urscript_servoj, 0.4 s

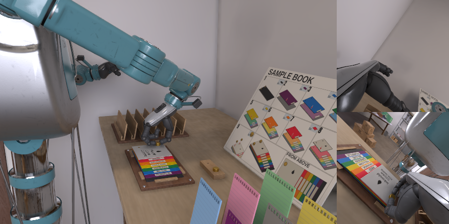R joints 62 -2 -85 47 90 -98 -133, 376 -28 26, 0 0 -100, -100 -4 0, 4, tips 18 33 106, 19 59 107, 6 44 71. L joints -43 43 12 121 18 26 93, 347 293 241, 54 -84 -6, -80 -49 -34, 96, tips 15 12 123, 21 -106 124, 4 -106 125. Torso joints 417. Base. Camera 151 -943 384, 27 93 -25, 96 -28 -1
servoj([1.0827, -0.0423, -1.4901, 0.8174, 1.5729, -1.7170, -2.3130]) # right
rq_move(245) # right
set_thumb([0.018, 0.033, 0.106]) # right
set_index([0.019, 0.059, 0.107]) # right
set_middle([0.006, 0.044, 0.071]) # right
servoj([-0.7582, 0.7468, 0.2151, 2.1150, 0.3129, 0.4496, 1.6185]) # left
rq_move(0) # left
set_thumb([0.015, 0.012, 0.123]) # left
set_index([0.021, -0.106, 0.124]) # left
set_middle([0.004, -0.106, 0.125]) # left
set_torso([0.417])
set_base([0.000, 0.000, 0.0000])

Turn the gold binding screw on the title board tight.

servoj([0.9336, 0.3104, -1.3102, 1.2772, 1.5812, -1.2620, -1.4368]) # right
rq_move(255) # right
set_thumb([0.018, 0.039, 0.104]) # right
set_index([0.019, 0.053, 0.105]) # right
set_middle([0.006, 0.044, 0.067]) # right
servoj([-0.7571, 0.7469, 0.2142, 2.1141, 0.3129, 0.4498, 1.6185]) # left
set_base([0.000, 0.000, 0.0001])
